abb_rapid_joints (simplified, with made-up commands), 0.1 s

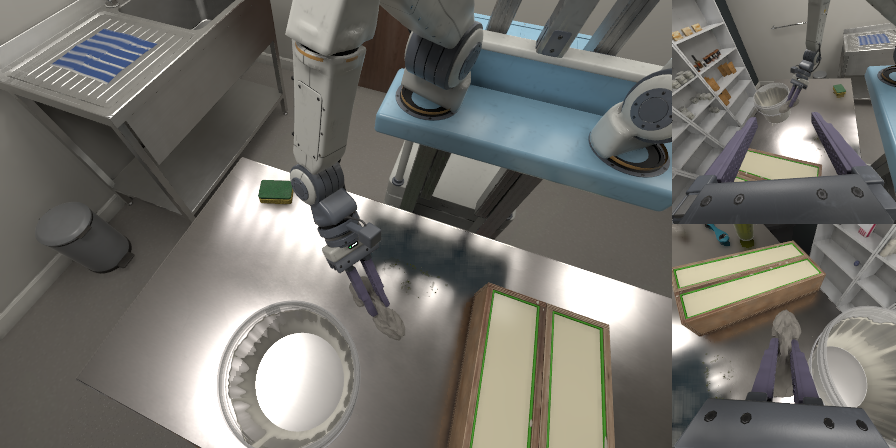R joints 19 41 129 94 45 13, 684 -145 1112, 39 61 -69, 84 -54 1, 16. L joints 41 -1 134 59 85 36, 565 158 1383, 34 -83 -43, -94 -33 -12, 80. Torso joints 936. Camera 852 -154 1649, -47 -19 -86, -38 93 0
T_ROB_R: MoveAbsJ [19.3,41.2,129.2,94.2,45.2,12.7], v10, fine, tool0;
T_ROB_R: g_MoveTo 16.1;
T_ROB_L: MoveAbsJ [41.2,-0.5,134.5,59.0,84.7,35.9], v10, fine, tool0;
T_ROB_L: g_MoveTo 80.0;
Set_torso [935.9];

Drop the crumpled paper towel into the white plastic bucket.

T_ROB_R: MoveAbsJ [20.9,38.2,123.2,94.1,44.0,25.0], v400, fine, tool0;
T_ROB_R: g_MoveTo 8.5;
